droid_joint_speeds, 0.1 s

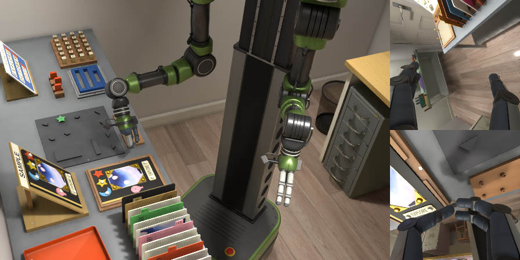R joints 26 -12 102 43 -87 118, 362 -255 43, -19 23 -95, -76 -65 -1, 1, tips 0 -10 129, 12 10 131, -12 7 129. L joints 26 -18 138 0 -110 -1, 404 374 240, 69 32 -65, -59 -28 -76, 126, tips 0 75 145, 12 -74 147, -12 -74 147. Torso joints 740. Base. Camera 1414 688 1434, -62 -40 -68, -60 80 8

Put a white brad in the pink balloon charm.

[-0.65, 0.35, -0.32, -0.09, 0.42, 0.51, 1.00, 0.000, 0.000, 0.000, 0.000, 0.000, 0.000, 0.000, 0.000, 0.000, 0.00, 0.00, 0.00, 0.00, 0.00, 0.00, 0.00, 0.000, 0.000, 0.000, 0.000, 0.000, 0.000, 0.000, 0.000, 0.000, 0.000, 0.000, 0.000, 0.00]
